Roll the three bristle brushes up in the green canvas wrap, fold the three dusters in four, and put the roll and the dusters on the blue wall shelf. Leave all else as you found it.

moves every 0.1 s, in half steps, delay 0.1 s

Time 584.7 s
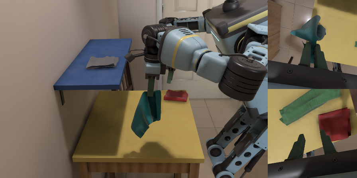C525 R542641574486599501530503595037e548584651 L509604466491600501508500600009e564565410

hold
hold
hold
hold
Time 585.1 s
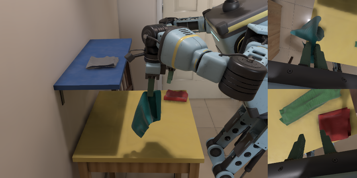C525 R542641574486599501530503595037e548584651 L509604466491600501508500600009e564565410

hold
hold
hold
hold
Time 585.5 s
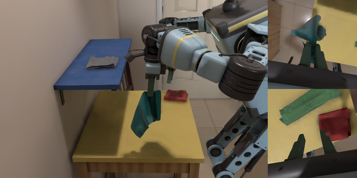C525 R542641574486599501530503595037e548584651 L509604466491600501508500600009e564565410

hold
hold
hold
hold
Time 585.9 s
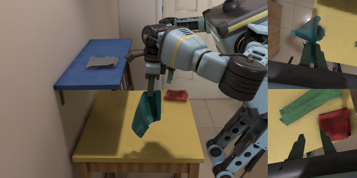C525 R542641574486599501530503595037e548584651 L509604466491600501508500600009e564565410

hold
hold
hold
hold
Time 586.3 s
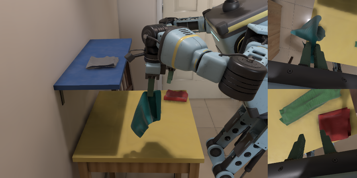C525 R542641574486599501530503595037e548584651 L509604466491600501508500600009e564565410

hold
hold
hold
hold
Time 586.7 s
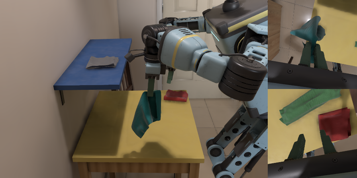C525 R542641574486599501530503595037e548584651 L509604466491600501508500600009e564565410

hold
hold
hold
hold
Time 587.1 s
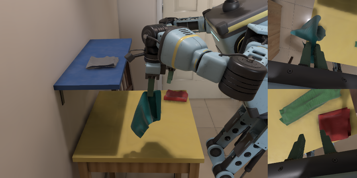C525 R542641574486599501530503595037e548584651 L509604466491600501508500600009e564565410

hold
hold
hold
L496502510
L493504522
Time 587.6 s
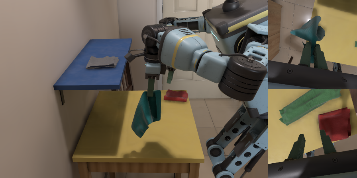C525 R542641574486599501530503595037e548584651 L509604466491600501508500600009e564565410

L489506534500500498500
L488510545
L488516553500500498500
L488520555500500498500e459494534
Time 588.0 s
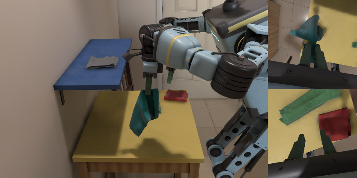C525 R542641574486599501530503595037e548584651 L506605474492600501508500600009e557565415

L488522555
L490524552500500498500
L494526550
L496528548500500498500
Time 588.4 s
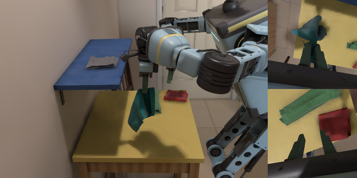C525 R542641574486599501530503595037e548584651 L504610486494600501508500600009e549565422

L500532546
L502536546
L502540544
L504544542
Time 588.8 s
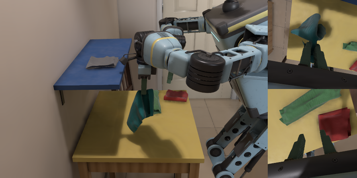C525 R542641574486599501530503595037e548584651 L504617495495600501507500600009e544567427

L505544532e483512523
L513542520500500498500
L528540511
L544540504500500498500
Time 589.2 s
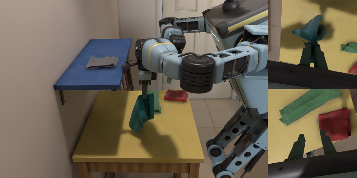C525 R542641574486599501530503595037e548584651 L506626502495600500507500600009e541570431

L550538500500500498500
L548538498500500496500
L546540496
L544540496500500496500
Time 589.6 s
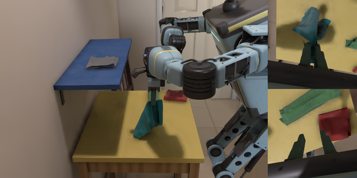C525 R542641574486599501530503595037e548584651 L517635502497600500507500600009e543575428

L544540496
L544540498500500496500e508514492
L542540496e508514492
L542542496e508518492
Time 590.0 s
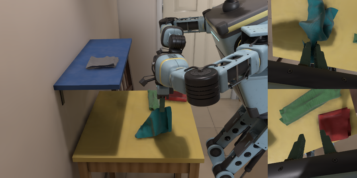C525 R542641574486599501530503595037e548584651 L526644501500600500507500600009e545579427

L540544496
L540542498
L540544496
L538546496
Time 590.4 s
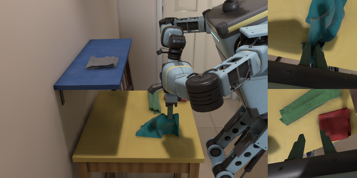C525 R542641574486599501530503595037e548584651 L535653501500600500507500600009e546584425

L536546499
L534546499
L528542499
L522536497
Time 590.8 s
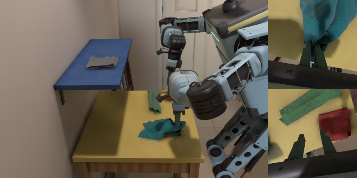C525 R542641574486599501530503595037e548584651 L542662500500600500507500600009e547589425

L516526497
L512518500
hold
L500502500
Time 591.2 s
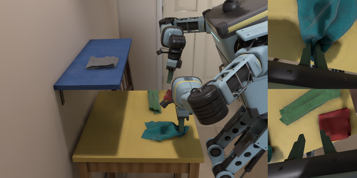C525 R542641574486599501530503595037e548584651 L546668500500600500507500600009e549593425

Le498492500
hold
hold
hold
